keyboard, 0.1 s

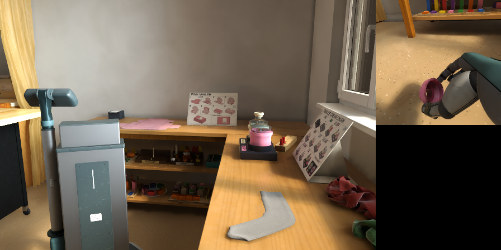R -753 1144 1866, -67 72 19, 26 0 96, 30, tips 15 15 124, 15 77 125, 6 44 64. Base. Camera 1224, 0 19 98, 100 1 0

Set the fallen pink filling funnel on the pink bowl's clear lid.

> r1 x15
